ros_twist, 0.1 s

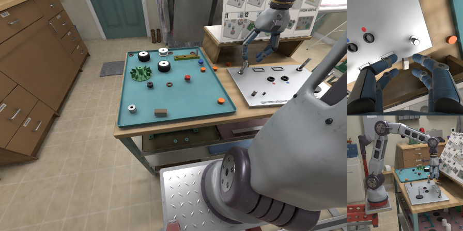R 745 -223 70, 0 0 -100, 48 88 0, 31, tips 18 -23 147, 18 24 147, -18 23 146, -18 -23 147. Base. Camera 318 179 317, 57 -9 -81, -16 -99 0

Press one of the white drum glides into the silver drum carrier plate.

twist: {linear: {x: 0.000, y: 0.000, z: 0.000}, angular: {x: 0.00, y: 0.00, z: 0.00}}
gripper: {position: 0.031}
thumb: {thumb_x: 0.000, thumb_y: 0.000, thumb_z: 0.000}
index: {index_x: 0.000, index_y: 0.000, index_z: 0.000}
middle: {middle_x: 0.000, middle_y: 0.000, middle_z: 0.000}
ring: {ring_x: 0.000, ring_y: 0.000, ring_z: 0.000}
cmd_vel: {linear: {x: 0.000, y: 0.000}, angular: {z: 0.00}}
